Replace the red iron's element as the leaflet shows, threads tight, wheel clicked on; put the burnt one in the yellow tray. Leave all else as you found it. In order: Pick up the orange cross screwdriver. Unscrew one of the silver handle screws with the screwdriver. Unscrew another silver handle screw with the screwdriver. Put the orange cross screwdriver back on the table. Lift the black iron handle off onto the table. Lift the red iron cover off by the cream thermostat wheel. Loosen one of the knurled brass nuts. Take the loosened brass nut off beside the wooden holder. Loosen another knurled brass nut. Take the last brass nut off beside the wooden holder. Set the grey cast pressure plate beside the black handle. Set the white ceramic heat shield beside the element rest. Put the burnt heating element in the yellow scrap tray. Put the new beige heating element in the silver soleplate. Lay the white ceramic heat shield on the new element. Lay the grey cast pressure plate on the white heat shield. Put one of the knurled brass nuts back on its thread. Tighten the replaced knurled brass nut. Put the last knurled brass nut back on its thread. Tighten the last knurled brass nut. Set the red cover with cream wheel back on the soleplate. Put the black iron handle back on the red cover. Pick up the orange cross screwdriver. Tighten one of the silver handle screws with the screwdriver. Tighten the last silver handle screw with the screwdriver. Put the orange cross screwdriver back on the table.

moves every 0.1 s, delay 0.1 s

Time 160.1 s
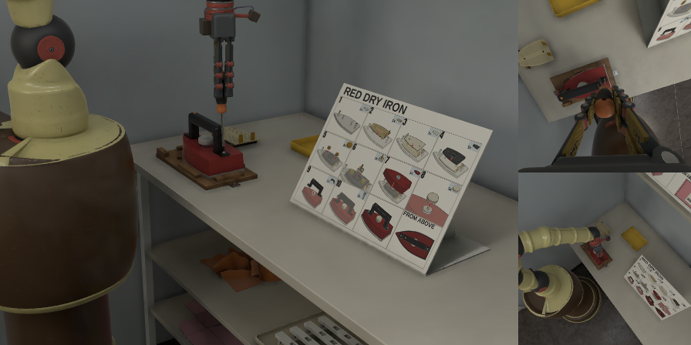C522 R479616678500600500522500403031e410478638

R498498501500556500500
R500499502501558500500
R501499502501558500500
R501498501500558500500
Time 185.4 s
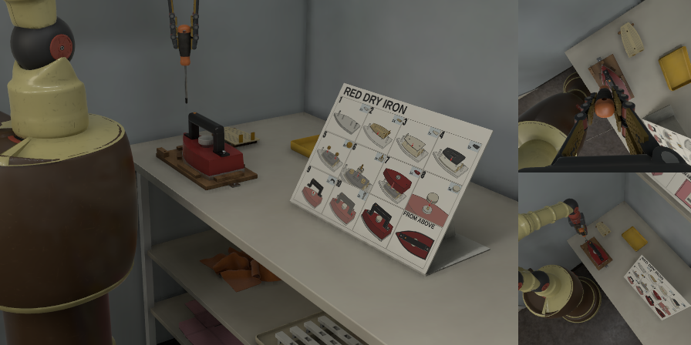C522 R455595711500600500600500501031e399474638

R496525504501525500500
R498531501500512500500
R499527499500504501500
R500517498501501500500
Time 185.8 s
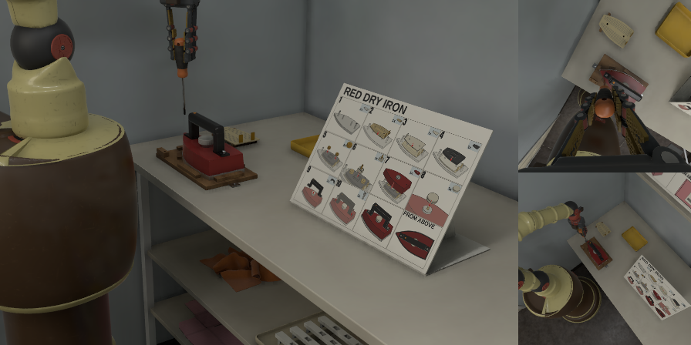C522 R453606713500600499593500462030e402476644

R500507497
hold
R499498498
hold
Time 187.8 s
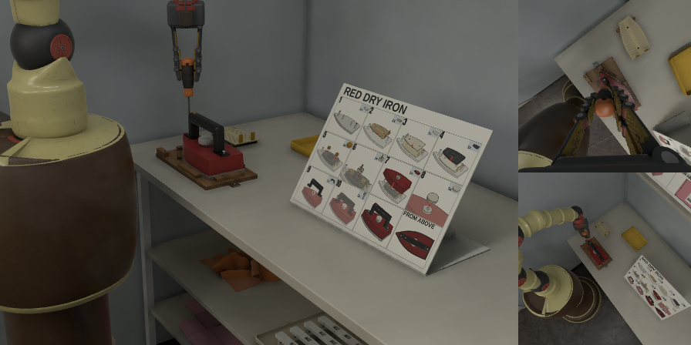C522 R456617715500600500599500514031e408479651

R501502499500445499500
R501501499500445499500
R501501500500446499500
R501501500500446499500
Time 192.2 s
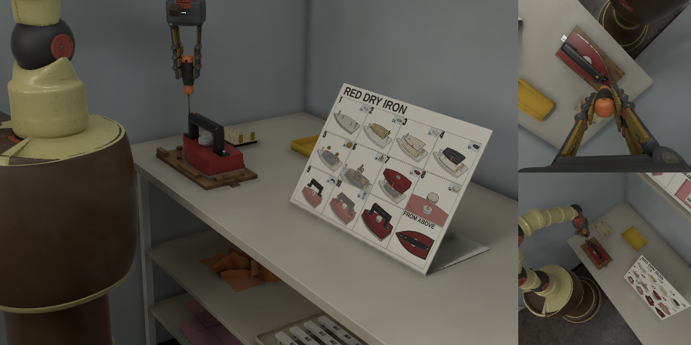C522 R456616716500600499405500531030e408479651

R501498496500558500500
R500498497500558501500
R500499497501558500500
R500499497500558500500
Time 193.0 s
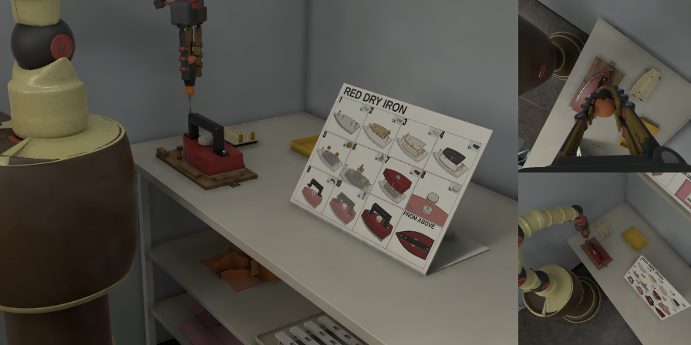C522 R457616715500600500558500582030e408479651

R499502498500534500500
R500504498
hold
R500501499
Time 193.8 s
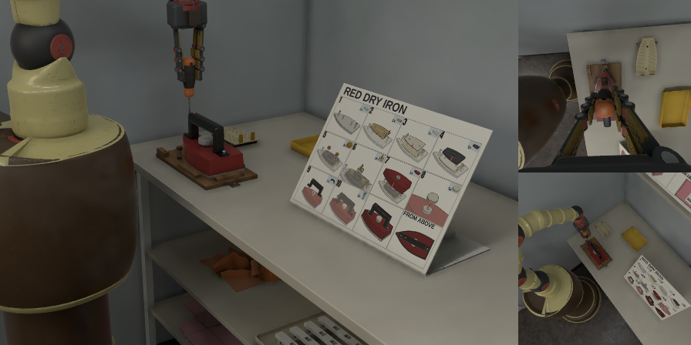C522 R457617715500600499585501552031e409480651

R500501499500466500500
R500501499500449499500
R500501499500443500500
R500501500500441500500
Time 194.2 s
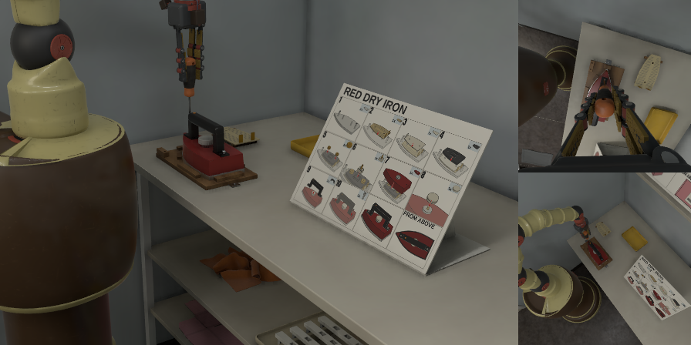C522 R457617715500600500546500589030e409480651

R500501500500441500500
R499501499500442500500
R499501499500442500500
R499501499500441500500
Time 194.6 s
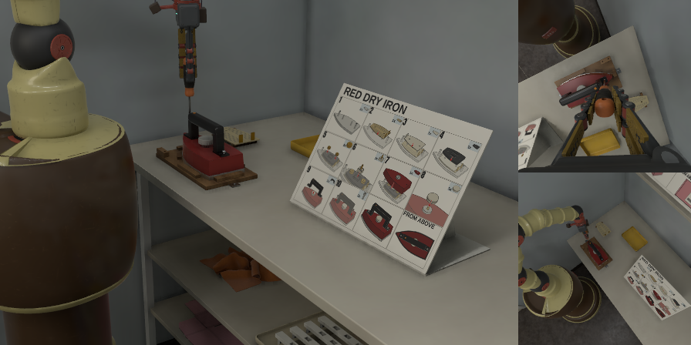C522 R457617715500600500471500596030e409480652

R499501499500441500500
R499501499500442500500
R499501499500442500500
R498501499500442500500
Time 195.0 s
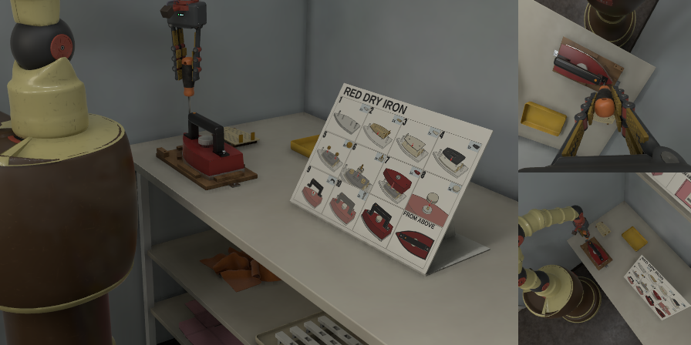C522 R456617716500600500407500538030e409480652

R498501498500442500500
R499501498500441500500
R499501498500441500500
R499501498500442500500
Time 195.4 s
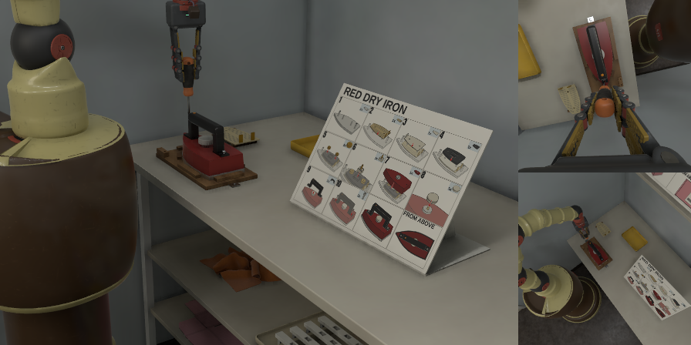C522 R456617716500600500412500452030e408480652

R499501497500442499500
R500501497500442500500
R500501498500442500500
R501501498500442500500
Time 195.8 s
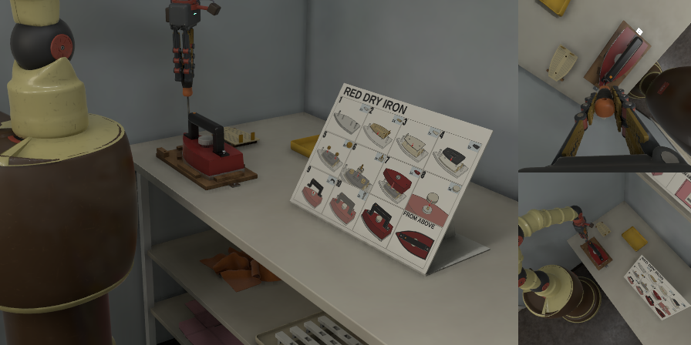C522 R456617715500600500481500402030e408479651

R500501498500441499500
R500501498501452499500
R500501498501476500500
hold
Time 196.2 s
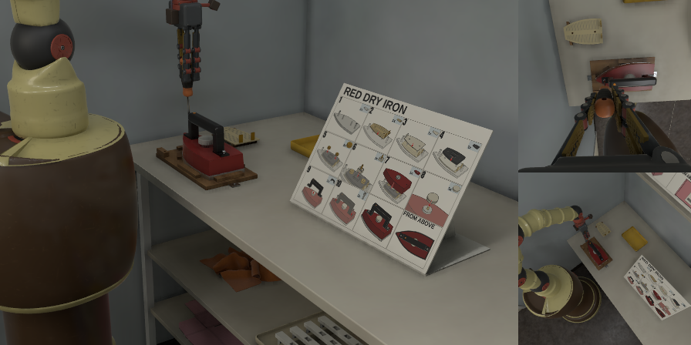C522 R456617715500600499559499419031e408479651

R500501499500499500500
hold
hold
R500497498
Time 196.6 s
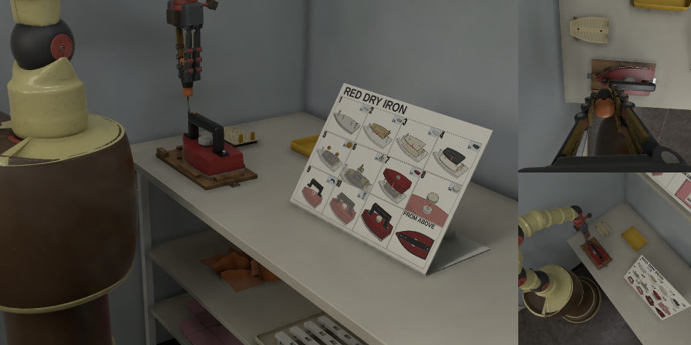C522 R456617715500600499564499423030e408479651

R500494498501505500500
R500493499501525500500
R499495499500547500500
R499497500500556500500
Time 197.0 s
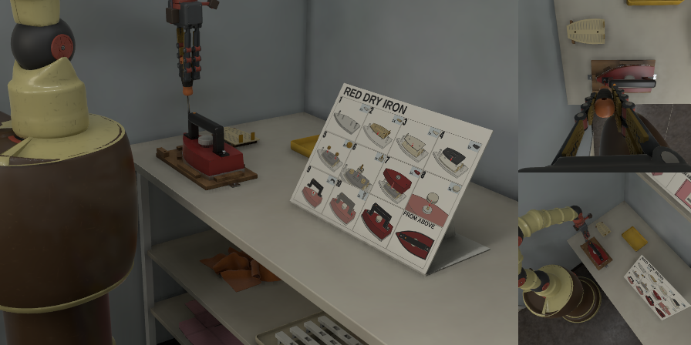C522 R456616715500600500550500414030e407479650

R500498500500558500500
R501498500501558500500
R501498499501558500500
R500498499500558500500
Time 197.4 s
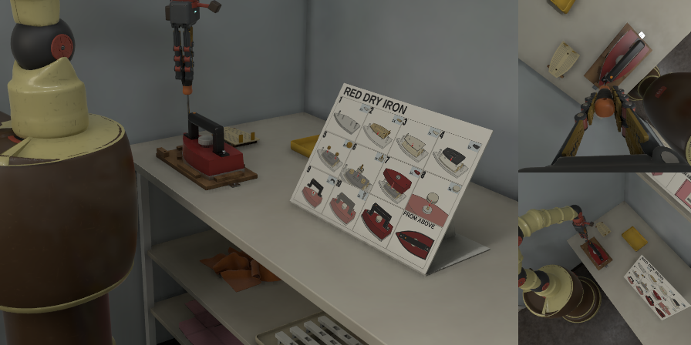C522 R456616716500600500467500406030e408479650

R501498499500558500500
R501498500500558500500
R501499499500558500500
R501499498501558500500
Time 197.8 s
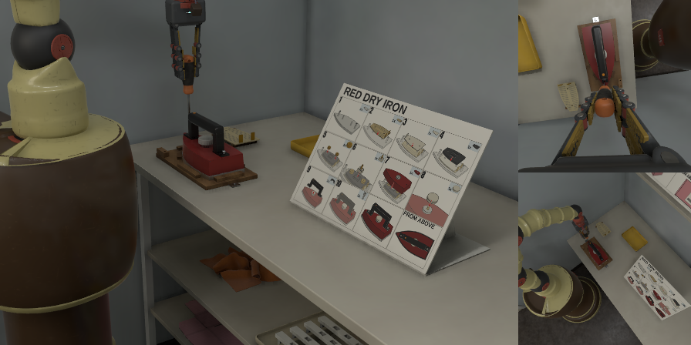C522 R456616716500600499406500466030e408479651

R501498498501558500500
R501498498500558500500
R501498498500559500500
R500499498501559500500
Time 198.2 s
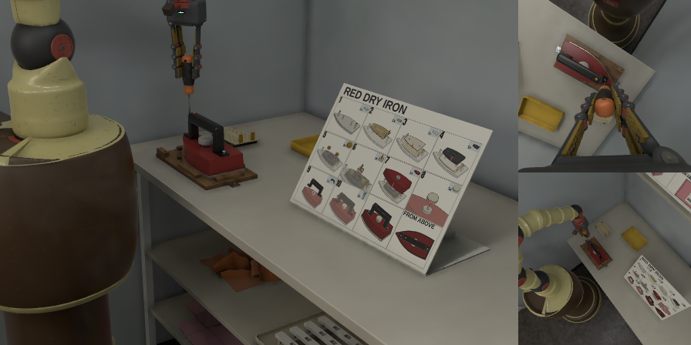C522 R457616716500600499414500550030e408479651

R500498497501558500500
R500498497501558500500
R500498497500558500500
R500498497500558501500
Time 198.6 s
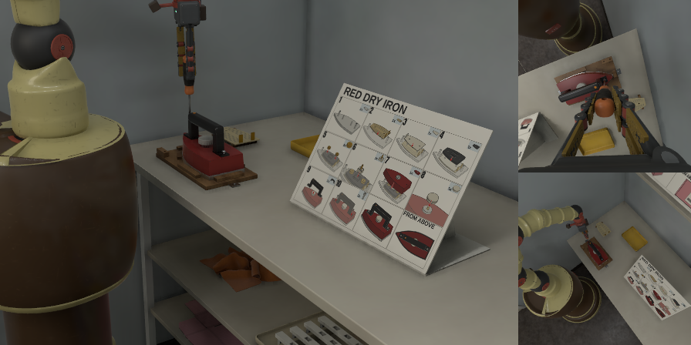C522 R457616715500600500485500599030e408479650

R500498498501558500500
R499499498501558500500
R498501498500554500500
R499502498500534500500
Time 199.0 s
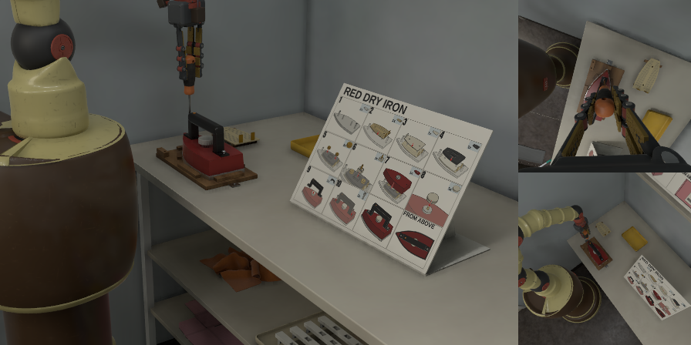C522 R457616715500600500566500575030e408479650

R500504499500512500500
hold
R500501498
hold
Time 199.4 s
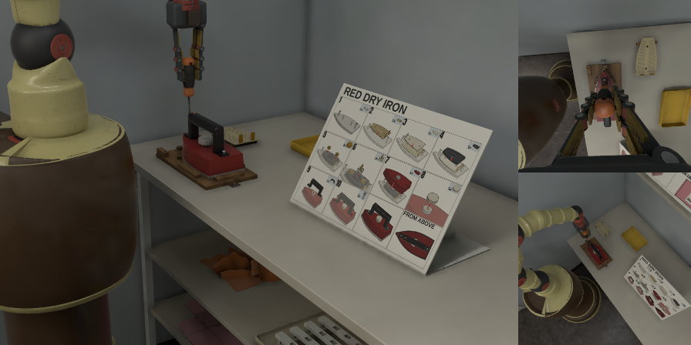C522 R456617715500600499586500552030e408479651

hold
R500501499500476500500
R500501499500451500500
R500501499500442500500
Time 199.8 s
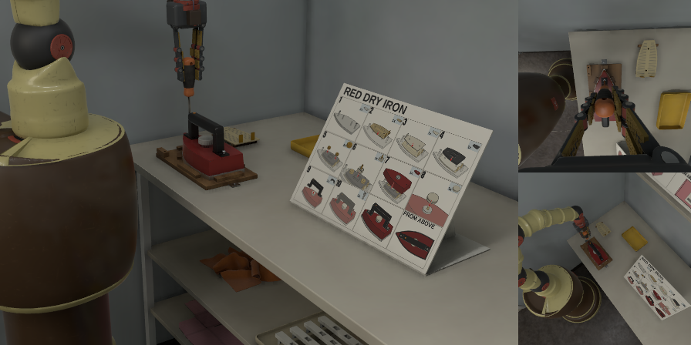C522 R457617715500600500578500563030e409480651

R500501499500441500500
R500501499500441500500
R500501499500442500500
R499501499500442500500
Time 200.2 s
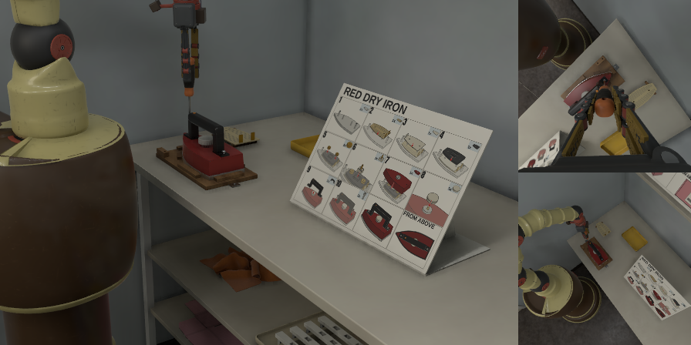C522 R457617715500600500500500600031e409480651

R499501499500442500500
R499501499500442500500
R499501499500442500500
R499501499500441500500
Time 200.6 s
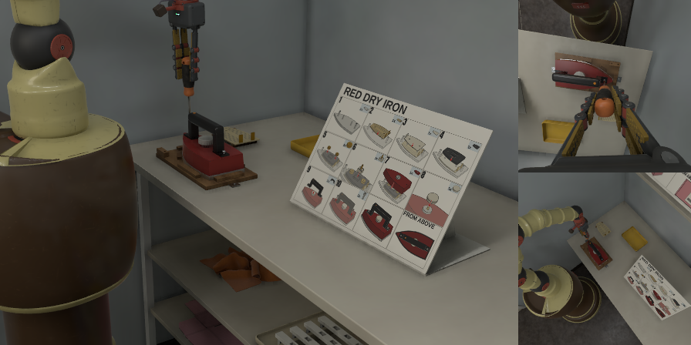C522 R456617715500600500423500564030e408480651

R499501499500441500500
R499501498500442500500
R499501498500442500500
R500501498500442500500
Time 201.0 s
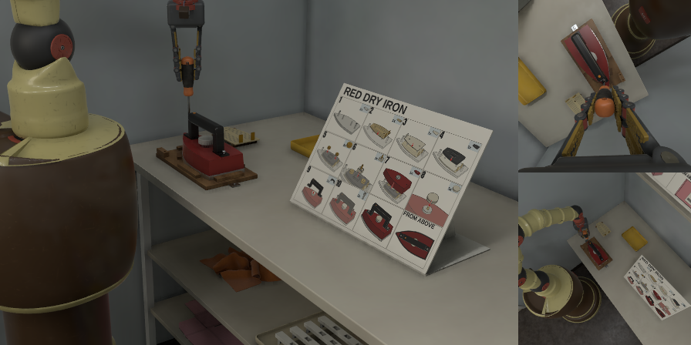C522 R456617716500600500402500482030e408480651

R500501498500442500500
R500501498500441500500
R499501498500441499500
R500501498500442499500
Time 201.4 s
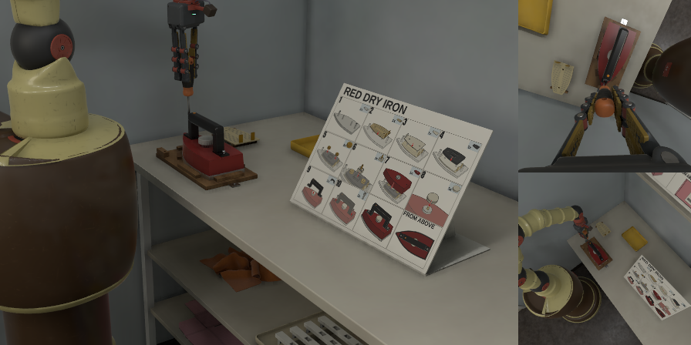C522 R456617715499600500452499412030e408480651

R500501498500442500500
R501501498501442500500
R500501498501445500500
R500501499501466499500
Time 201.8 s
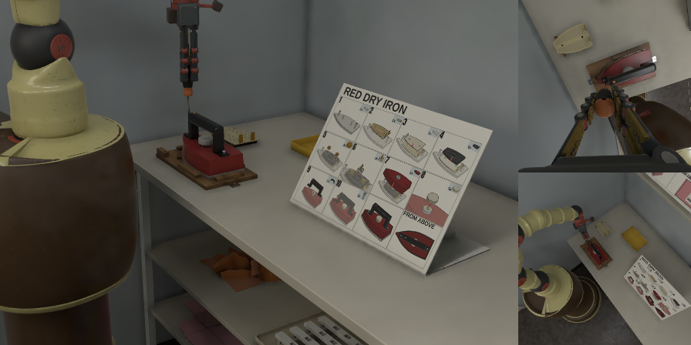C522 R456617715499600499537500407030e408480651

R499501499501488499500
hold
hold
R500497499
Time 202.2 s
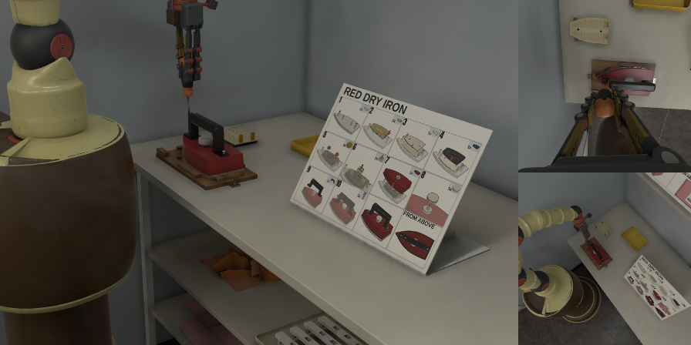C522 R456617715500600500563499423030e408479651

R500494499500504501500
R500493499500525501500
R500495499501547500500
R500497498501556500500
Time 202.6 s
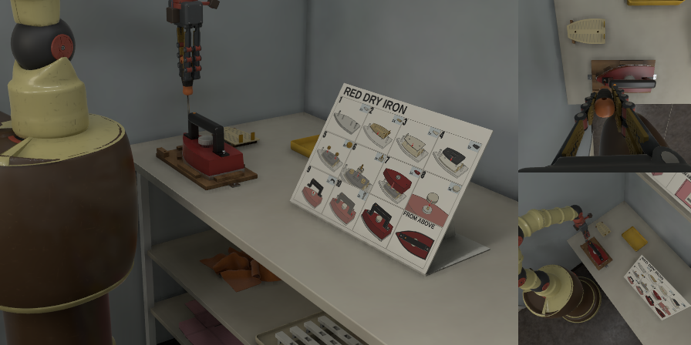C522 R456616715500600499550500414030e408479651

R500498499500558500500
R500498500500558500500
R500498500500558500500
R500498499500558500500
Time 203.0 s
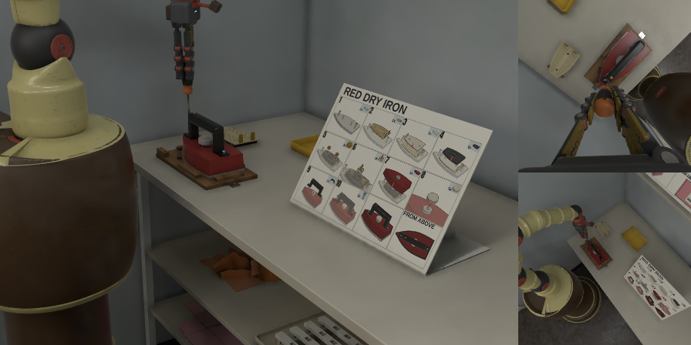C522 R456616715500600500467500406030e408479651

R501498498500558500500
R501498498500558500500
R501498498500558500500
R500499499501558500500
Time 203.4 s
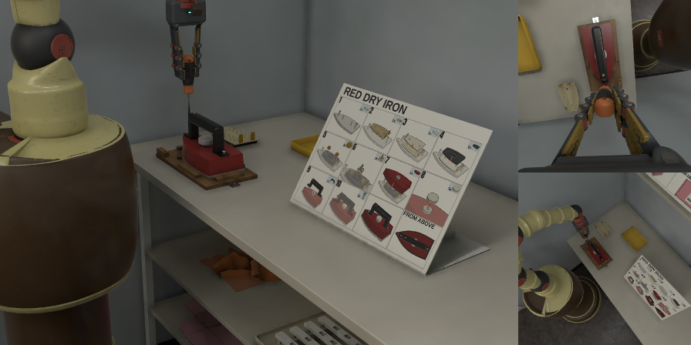C522 R456616715500600499406500466030e408479651

R500499499501558500500
R500498498500559500500
R501498498500559500500
R500498498500558500500
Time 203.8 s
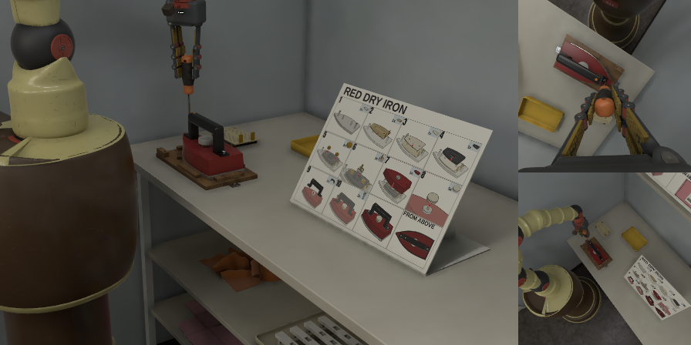C522 R456616715500600500414500551030e408479651

R500498498501558500500
R500498498501558500500
R500498497501558500500
R500498498500558500500
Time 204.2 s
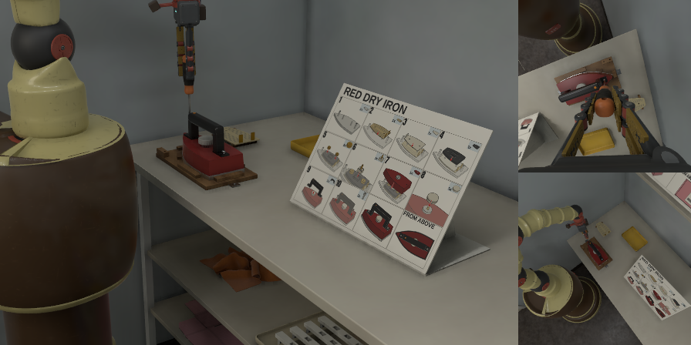C522 R456616715500600500484500599030e408479650

R500499498500558500500
R499500498501558500500
R499500498501554500500
R499502498500534500500
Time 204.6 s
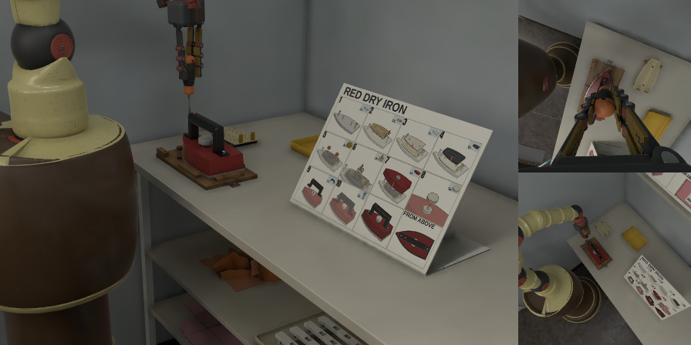C522 R456616715500600500566500575030e408479650

R500503499500512500500
R500503499
hold
hold
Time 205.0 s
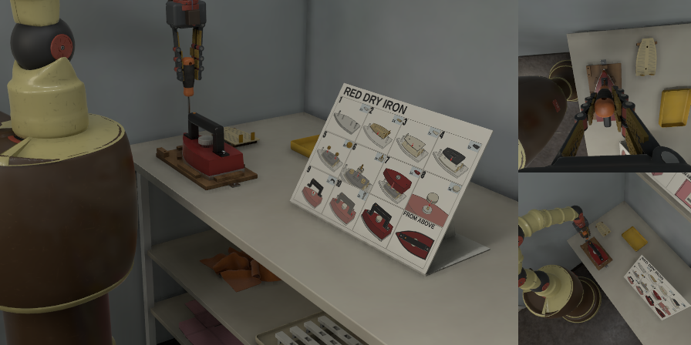C522 R456617715500600499586500552030e408479651

R500501498500476500500
R500501498500451500500
R500501499500442500500
R500501499500441500500
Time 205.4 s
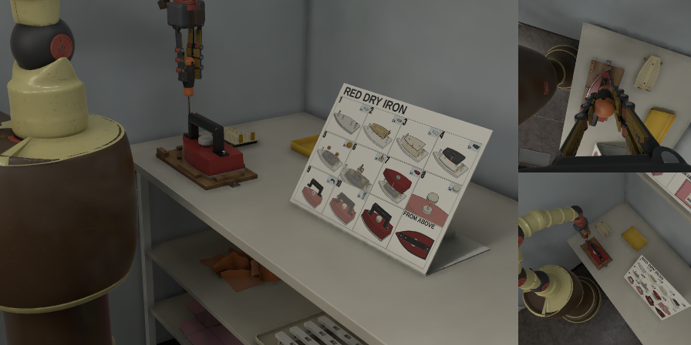C522 R456617715500600500553500585030e408479651

R500501499500441500500
R500501499500442500500
R500501499500442500500
R500501499500442500500
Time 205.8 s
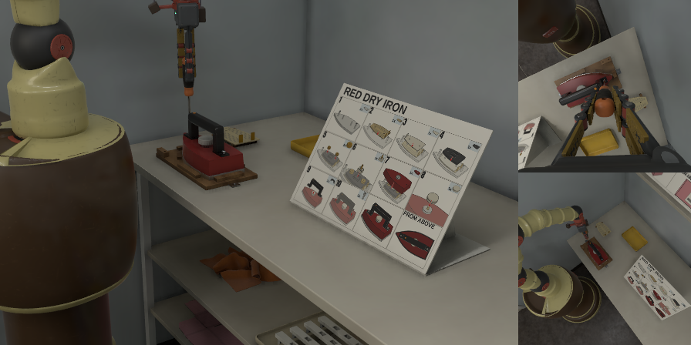C522 R456617715500600500468500595030e408480651

R500501498500442500500
R499501498500441500500
R499501498500441500500
R499501499500442499500
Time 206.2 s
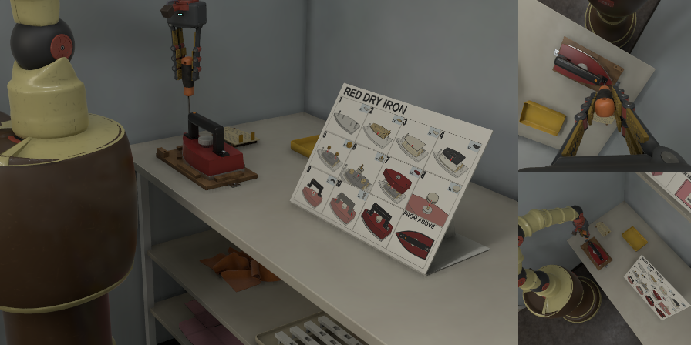C522 R456617715500600500407500536030e408480651

R500501499500442500500
R500501499500441500500
R500501498500442500500
R499501498500442499500
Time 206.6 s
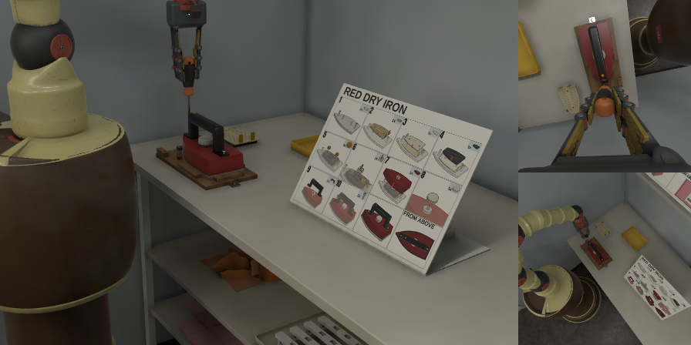C522 R456617715499600499413499450030e409480652

R499501498500442499500
R500501498500441500500
R500501498500441500500
R500501498500442500500
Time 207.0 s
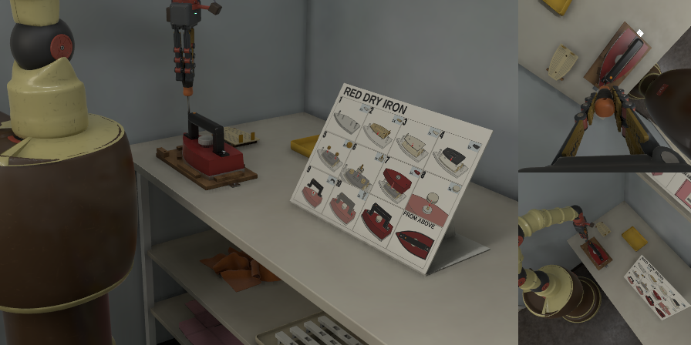C522 R456617715500600499483499401030e408480651

R500501498500442500500
R500501498501446500500
R500501498501466500500
hold
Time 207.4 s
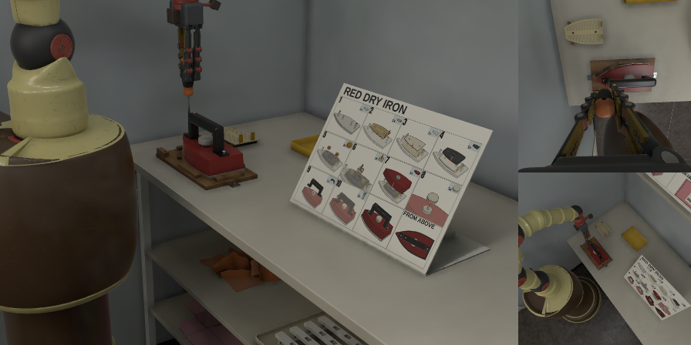C522 R456617715500600499559500420030e408479651

R499501499500498500500
hold
hold
R500497498
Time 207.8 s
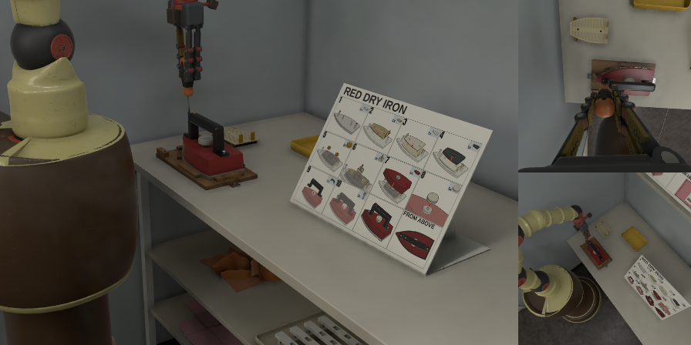C522 R456617715500600499563499423030e408479651

R500494498501504500500
R500494498501525500500
R499495499500547500500
R499497499500557500500
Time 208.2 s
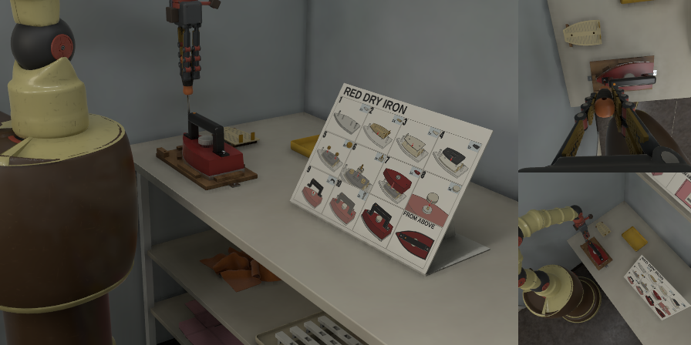C522 R456616715500600500541500409030e408479650

R500498500500558500500
R501498499501558500500
R501498499501558500500
R500498499500558500500
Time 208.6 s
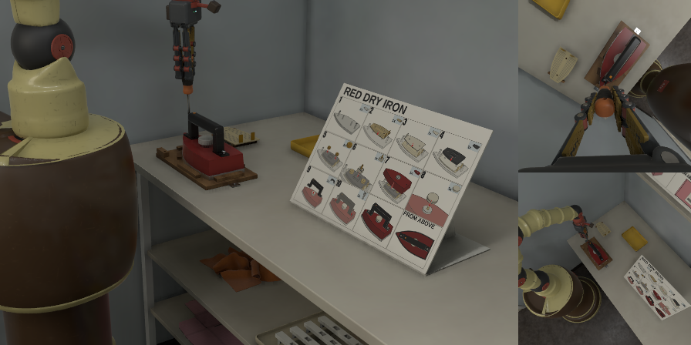C522 R456616715500600500456500410030e408479650

R500498499500558500500
R500498499500558500500
R500498498500558500500
R501498498500558500500
